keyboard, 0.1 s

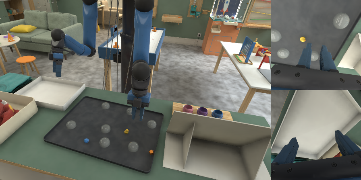R -465 491 918, -12 95 -29, 54 -18 -82, 94. L 33 524 578, -2 99 -11, 98 -1 -22, 24. Base. Camera 625, 2 55 84, 100 -4 0

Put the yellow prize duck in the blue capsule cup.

L> a15 f9 s4 i2
